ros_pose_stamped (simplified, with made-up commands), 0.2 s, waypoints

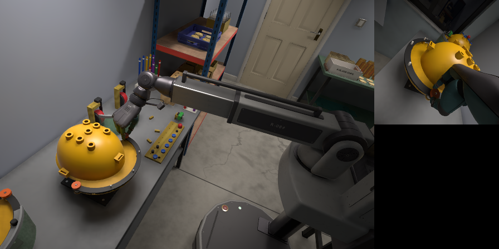R 743 179 182, 6 -2 -100, 26 97 0, 1, tips 11 31 121, 18 63 123, 7 32 71, -8 28 65, -17 31 57. Base. Camera 395 671 782, 18 -74 -65, -91 -37 18
pose: {position: {x: 0.7427, y: 0.1790, z: 0.1820}, orientation: {x: 0.129, y: 0.991, z: -0.005, w: 0.030}}
gripper: {position: 0.0010}
thumb: {thumb_x: 0.0111, thumb_y: 0.0312, thumb_z: 0.1213}
index: {index_x: 0.0184, index_y: 0.0629, index_z: 0.1226}
middle: {middle_x: 0.0068, middle_y: 0.0316, middle_z: 0.0710}
ring: {ring_x: -0.0076, ring_y: 0.0283, ring_z: 0.0653}
little: {little_x: -0.0171, little_y: 0.0307, little_z: 0.0574}
base: {forward: 0.0000, left: 0.0000, turn_left: 0.000}

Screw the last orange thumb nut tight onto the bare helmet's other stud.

pose: {position: {x: 0.7444, y: 0.1775, z: 0.1829}, orientation: {x: 0.136, y: 0.990, z: -0.006, w: 0.032}}
gripper: {position: 0.0000}
thumb: {thumb_x: 0.0248, thumb_y: 0.0600, thumb_z: 0.1073}
index: {index_x: 0.0205, index_y: 0.0339, index_z: 0.1115}
middle: {middle_x: 0.0068, middle_y: 0.0320, middle_z: 0.0702}
ring: {ring_x: -0.0081, ring_y: 0.0288, ring_z: 0.0635}
little: {little_x: -0.0162, little_y: 0.0301, little_z: 0.0582}
base: {forward: -0.0003, left: -0.0004, turn_left: -0.001}
